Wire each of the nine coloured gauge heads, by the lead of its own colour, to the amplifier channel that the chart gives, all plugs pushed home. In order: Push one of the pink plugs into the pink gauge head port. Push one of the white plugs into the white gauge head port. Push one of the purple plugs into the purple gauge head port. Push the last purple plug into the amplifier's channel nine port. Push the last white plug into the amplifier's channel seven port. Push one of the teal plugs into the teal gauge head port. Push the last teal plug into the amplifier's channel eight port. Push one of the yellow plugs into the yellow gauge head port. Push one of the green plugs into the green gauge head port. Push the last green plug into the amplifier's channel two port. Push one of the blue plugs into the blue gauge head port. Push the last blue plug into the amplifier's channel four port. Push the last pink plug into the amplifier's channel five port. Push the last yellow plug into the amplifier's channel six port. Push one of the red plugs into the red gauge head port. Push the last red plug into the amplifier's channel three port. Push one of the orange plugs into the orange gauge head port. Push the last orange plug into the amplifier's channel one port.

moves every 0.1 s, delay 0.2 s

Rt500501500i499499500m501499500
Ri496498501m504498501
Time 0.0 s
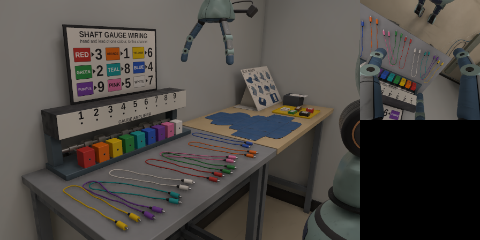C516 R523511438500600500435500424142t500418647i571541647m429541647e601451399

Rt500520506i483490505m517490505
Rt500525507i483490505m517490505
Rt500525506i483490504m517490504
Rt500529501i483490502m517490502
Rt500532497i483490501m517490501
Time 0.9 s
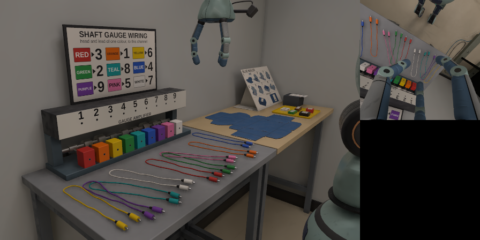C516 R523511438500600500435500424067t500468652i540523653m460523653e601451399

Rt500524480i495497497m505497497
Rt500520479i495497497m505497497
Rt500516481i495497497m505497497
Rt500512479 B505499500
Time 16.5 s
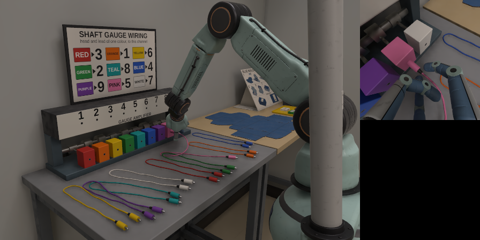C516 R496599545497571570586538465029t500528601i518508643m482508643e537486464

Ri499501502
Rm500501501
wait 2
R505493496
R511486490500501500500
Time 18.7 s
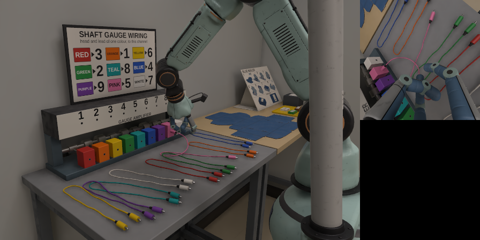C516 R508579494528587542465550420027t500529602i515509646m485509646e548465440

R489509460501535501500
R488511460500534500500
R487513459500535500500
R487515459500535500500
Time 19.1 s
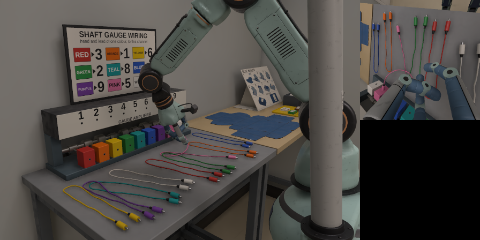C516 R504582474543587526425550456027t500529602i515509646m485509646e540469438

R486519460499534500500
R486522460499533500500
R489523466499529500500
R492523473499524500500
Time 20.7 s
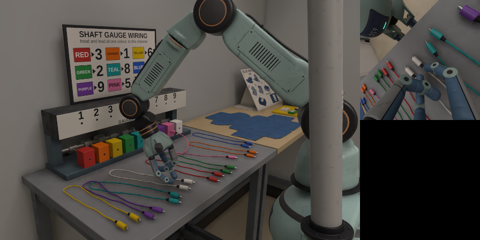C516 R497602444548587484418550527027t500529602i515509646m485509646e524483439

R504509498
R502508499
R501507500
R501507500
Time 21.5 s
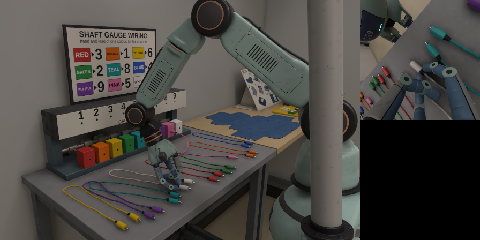C516 R500608444547587483419550530024t500529602i514506645m485506645e522485441

Ri491500500m509500500
Ri484494491m516494491
Ri486494492m514495492
Ri491497494m509498494
Ri491501496m509501496
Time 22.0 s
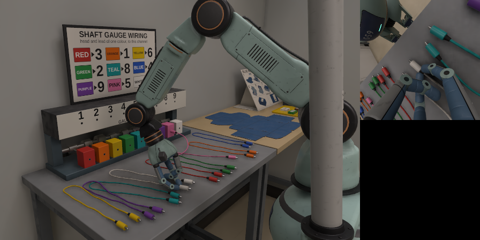C516 R500608444547587483419550530017t500529602i509505645m491505645e522486441

hold
hold
hold
hold
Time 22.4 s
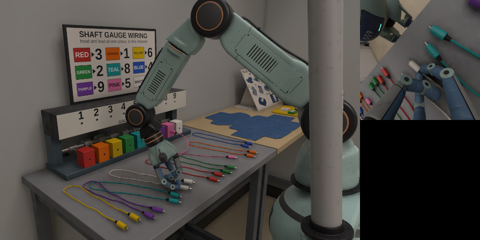C516 R500609444547587483419550530016t500529602i509503644m491503644e522486441

hold
Rt500499498i486493490m515493490
hold
Rm514494491
Ri486498493m513498493
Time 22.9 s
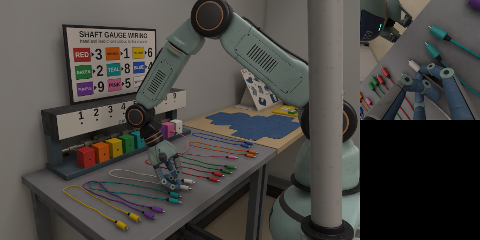C516 R500609444547587483419550530015t500528601i509501643m491501643e522486441

Rt500500501i486500493m513500493
Rt500501502
hold
hold
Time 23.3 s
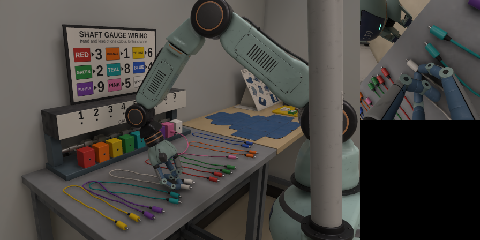C516 R500609444547587483419550530014t500528601i509500642m491500642e522486441

hold
hold
R499490501
R497479503
R496467506500497500500
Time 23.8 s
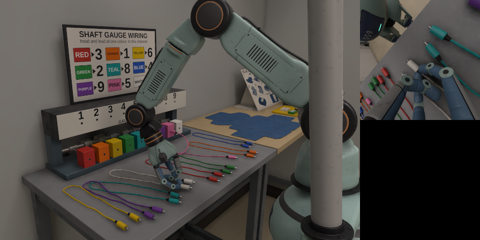C516 R500608444547586483419550530015t500529602i509500642m491500642e522486441

R495457510500492500500
R494449516500486500500
R494443521500479499500
R496445524500475499500
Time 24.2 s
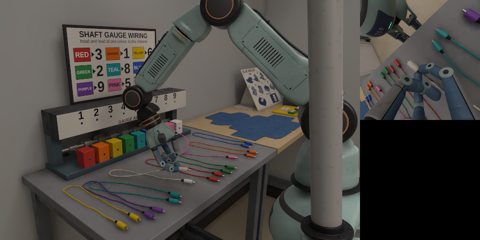C516 R498595447547587486417550525015t500529602i509500642m491500642e528479439

R498448528500473499500
R502452533500471499500
R505456536500470499500
R508462538500469499500
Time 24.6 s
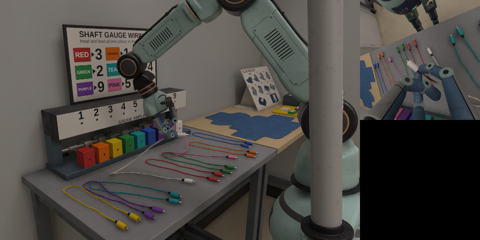C516 R496569459549587505414549491015t500529602i509500642m491500642e537471436

R511468540501468499500
R514475542501467500500
R517482543500467500500
R520489544499466498500
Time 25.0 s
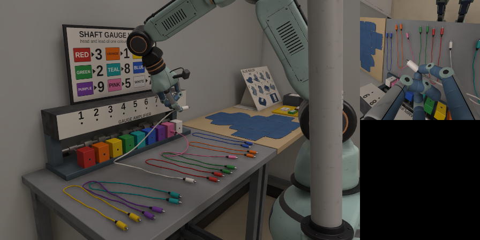C516 R500553477542587527427550453015t500529602i509500642m491500642e547464434

R520496544498467496500
R521503544497467493500
R521510544497466490500
R520516541497467488500
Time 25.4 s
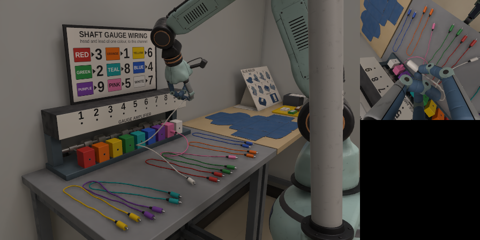C516 R508549496528587541460549423015t500529602i509500642m491500642e559458433

R519520539498468487500
R518525538499469486500
R516529536501470485500
R514534536503469485500
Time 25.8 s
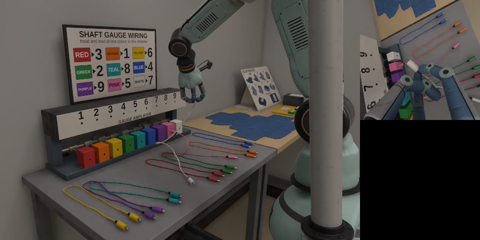C516 R516556514522584549510548413015t500529602i508500642m491500642e562458437

R511538535505469486500
R507543535506470487500
R503546534507471488500
R497549533507471491500
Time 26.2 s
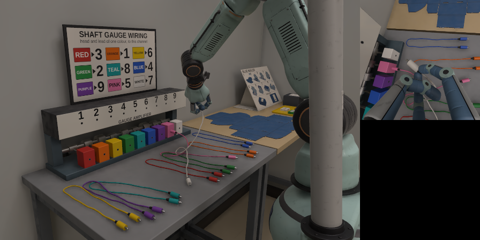C516 R521570530515577561556545430015t500529602i508500642m491500642e558462444

R490549531506473493500
R484543527503482496500
R480536525501490499500
R480523520501496500500
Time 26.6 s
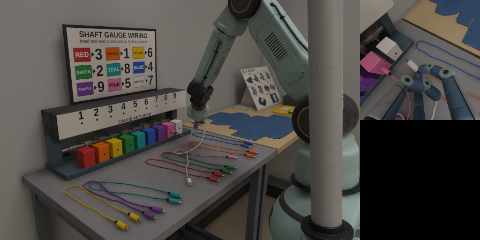C516 R518590544499571571583540461015t500529602i508500642m491500642e551472459

R484514515
R490507508
hold
hold
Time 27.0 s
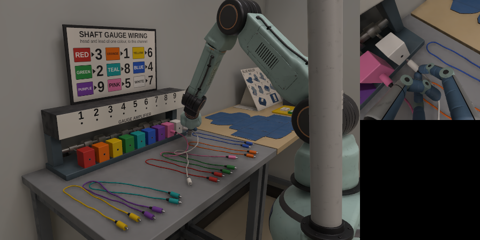C516 R510599552495570571585540466015t500529602i508500642m491500642e544483468

hold
R497501502500498501500
R495502504501497501500
R496501505501498501500
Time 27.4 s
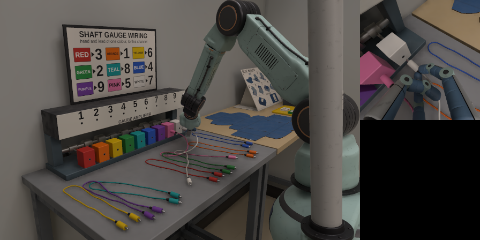C516 R510599552495570571585540467015t500529602i508500642m491500642e544484468

R496500504
R496500503
R496500503
hold
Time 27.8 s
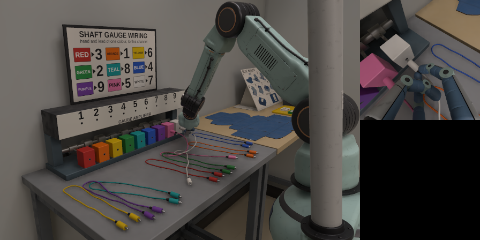C516 R508599554492569572586542469015t500529602i508500642m491500642e544485469

hold
hold
R497499502
R495498504
R493499505
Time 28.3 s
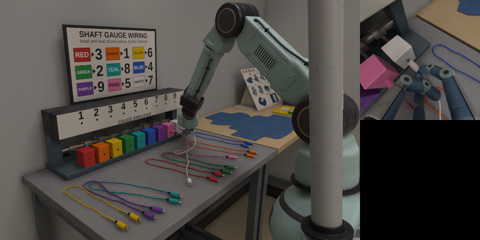C516 R507599555492569572586542469015t500529602i508501642m491501643e543485469

R492499506
R492499506
R492500507
Rt500499498
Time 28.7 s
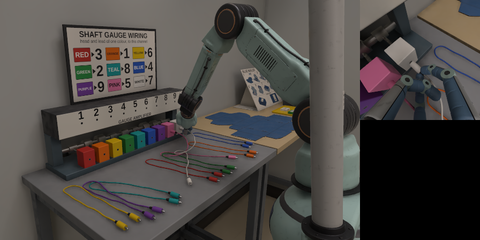C516 R505598556492569572586541469017t500529602i508505643m491505643e543486470

Rt500499499
R500501501m513493492
R503502499t500500501
R503502499
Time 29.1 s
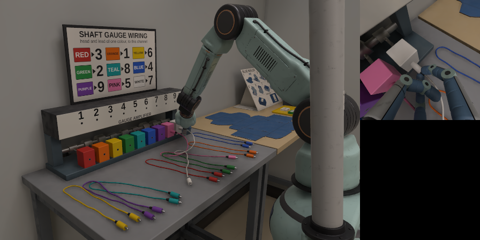C516 R505598556492569572586541469017t500528601i508506643m491506643e542486470

Rt500500502i486496493m513497493
hold
hold
Rt500500497i504503500m496503499
Ri507504499m493504499
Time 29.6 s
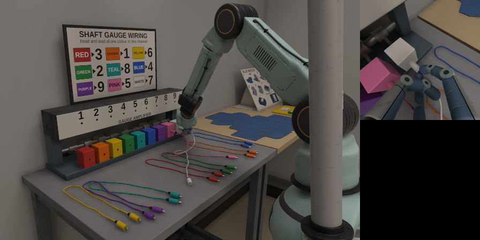C516 R506599556492569572586542469015t500528603i508502643m491502643e543486470

Ri507504499m493504499
Ri507504500m492504500
Rt500500501i505504503m497503503
Ri500502503m501502503
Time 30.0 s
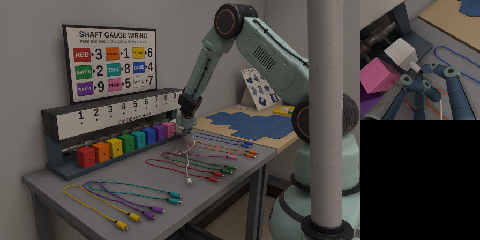C516 R506599556492569572586542469024t500528600i514506642m485506641e543486470

Rt500500502i498501503m504500503
Ri498500502m502500502
Rm501500502
Ri499500501
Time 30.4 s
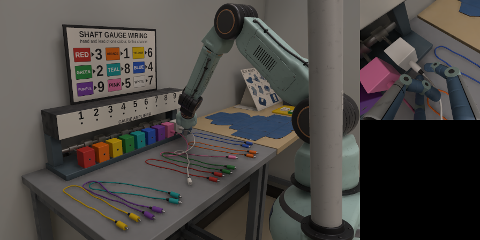C516 R506599556492569572586542469027t500528601i516509645m485508645e543486470

hold
hold
R505494496
R510486490
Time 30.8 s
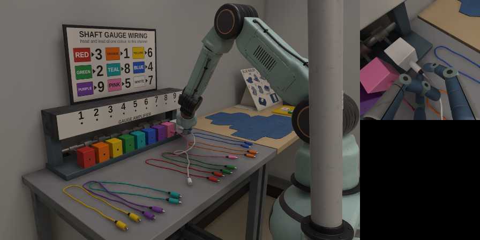C516 R506599556492569572586542469026t500528602i515509646m485508647e543486470

R516478481500501500500
R518473473499503500500
R515473466497513502500
R510476460496524505500
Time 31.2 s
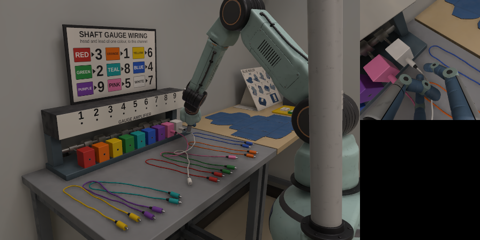C516 R511592550493569572585542468026t500528602i515509646m485508647e546480466

R504482456494530507500
R500486455493531508500
R496490454494531509500
R493493455495530510500
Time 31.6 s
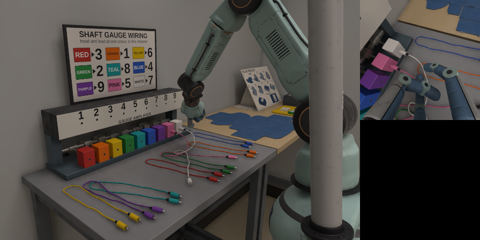C516 R515583535507573568569545444026t500528602i515509646m485508647e549470453

R490495456496531512500
R489496456497531512500
R488498457499530512500
R487499457501531512500
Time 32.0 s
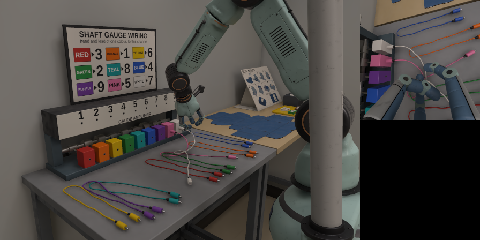C516 R512579513525580554524549416026t500528602i515509646m485508647e548467446

R486500457502531512500
R485501456503531511500
R484502457503531509500
R483504456504531508500
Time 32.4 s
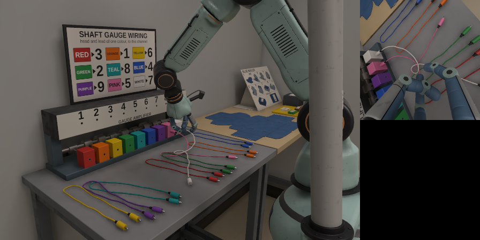C516 R507578495531584544476551418026t500528602i515509646m485508647e546466441

R483505456504531506500
R482505455504531505500
R481506455502531503500
R480507455501532501500
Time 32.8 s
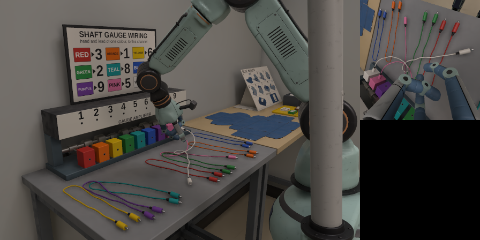C516 R502580478539586534441552438026t500528602i515509646m485508647e540469437

R480509455500532501500
R480509455499531501500
R479510454499531500500
R479511455499530500500
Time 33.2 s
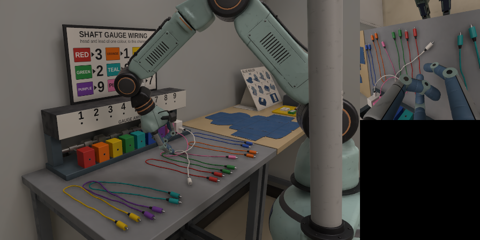C516 R493583455549586514417551477026t500528602i515509646m485508647e531475434

R478513453499530500500
R478514453499530501500
R478517453499530501500
R479519455499528501500
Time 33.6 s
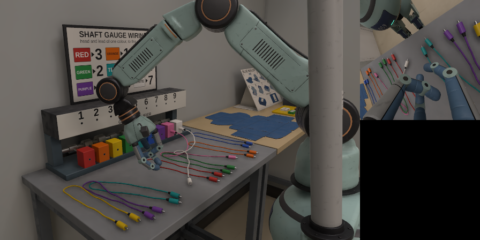C516 R485587438551586495414551510026t500528602i515509646m485508647e523481432

R482520460499525501500
R485520467499521501500
R490520476499513501500
R494518485
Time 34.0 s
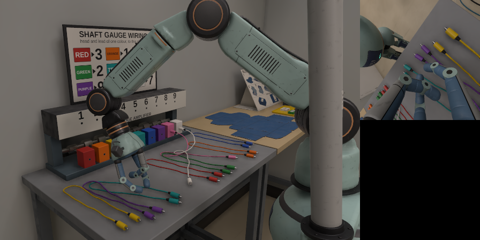C516 R477594418544587475425550543026t500528602i515509646m485508647e518487429

R498511493500501500500
hold
hold
hold
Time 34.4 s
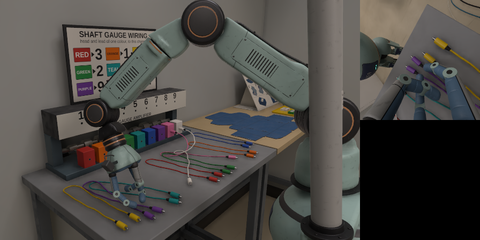C516 R474601411541587471430550551026t500528602i515509646m485508647e515490427

R501497502500497500500
R503493504500492500500
R506493508500488500500
R508497511500485500500
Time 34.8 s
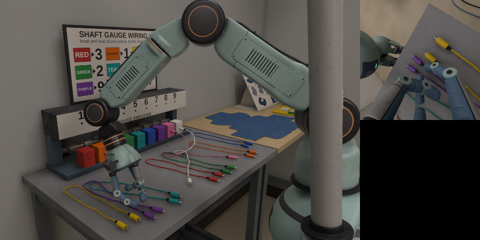C516 R474600411542587472429550549026t500528602i515509646m485508647e515490427

R507504508500487500500
R505508504500491500500
R503506502500495500500
R501502501
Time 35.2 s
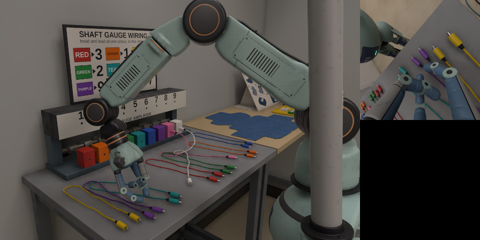C516 R477600415546587480421550535026t500528602i515509646m485508647e515489426

hold
hold
R505504502500503500500
R510508504500505500500
R511510502
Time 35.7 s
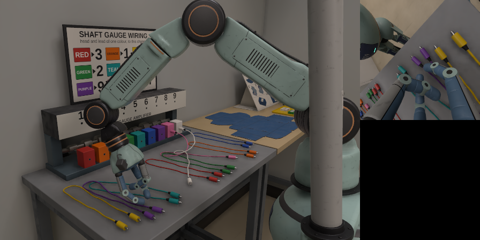C516 R478601415546587481420550532026t500528602i515509646m485508647e515490426

R508510498
R504509497
R502507499
R501507500
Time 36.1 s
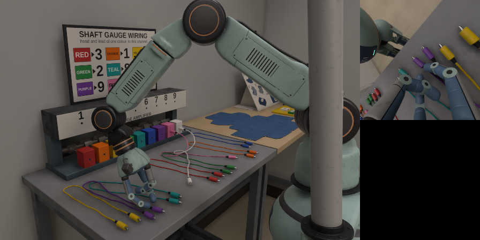C516 R482605416545587479421550536026t500528602i515509646m485508647e515490427

R500507500
R500505500
Ri501503501m500504501
R501504499i502506502m499507502
